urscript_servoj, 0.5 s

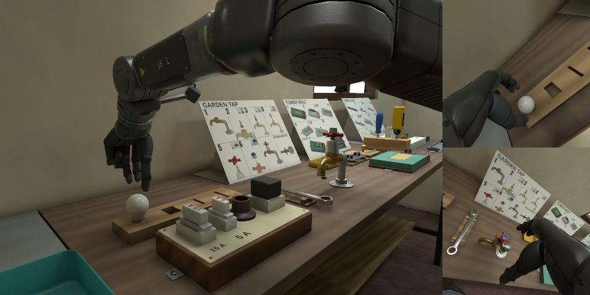R joints 135 11 -84 98 -90 96 -93, 435 49 299, 0 0 -100, 100 0 0, 96, tips 15 -12 123, 21 106 124, 4 106 125, -13 107 122, -28 104 102. L joints -26 110 22 69 118 -46 -12, 534 603 114, -1 -1 -100, -100 -6 1, 57, tips 15 -11 124, 24 -83 126, 7 -83 126, -10 -40 66, -22 -39 59. Torso joints 185. Camera -34 746 276, 85 -50 -17, -51 -86 -1
servoj([2.3545, 0.1978, -1.4654, 1.7151, -1.5765, 1.6739, -1.6251]) # right
rq_move(0) # right
set_thumb([0.015, -0.012, 0.123]) # right
set_index([0.021, 0.106, 0.124]) # right
set_middle([0.004, 0.106, 0.125]) # right
set_ring([-0.013, 0.107, 0.122]) # right
set_little([-0.028, 0.104, 0.102]) # right
servoj([-0.4467, 1.9216, 0.3775, 1.2127, 2.0651, -0.8114, -0.2067]) # left
rq_move(103) # left
set_thumb([0.015, -0.011, 0.124]) # left
set_index([0.024, -0.083, 0.126]) # left
set_middle([0.007, -0.083, 0.126]) # left
set_ring([-0.010, -0.040, 0.066]) # left
set_little([-0.022, -0.039, 0.059]) # left
set_torso([0.185])

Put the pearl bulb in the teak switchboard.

servoj([-0.4697, 1.9281, 0.3712, 1.2082, 2.0548, -0.7745, -0.1860]) # left
rq_move(102) # left
set_ring([-0.010, -0.040, 0.065]) # left
set_little([-0.021, -0.039, 0.059]) # left
